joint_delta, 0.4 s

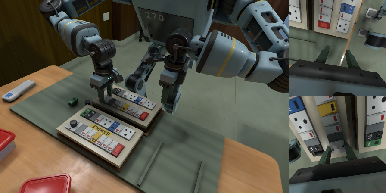R joints 104 29 -93 108 63 -82 -9, 453 -90 72, 0 0 -100, 100 0 0, 42. L joints 99 43 -81 131 65 -95 -5, 387 153 145, 0 0 -100, -100 0 0, 52. Torso joints 181. Base. Camera 869 272 519, -72 -31 -62, -47 88 9

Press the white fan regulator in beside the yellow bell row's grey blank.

R493500497494494507497489 L501500501499502499499500 T499 B500500500
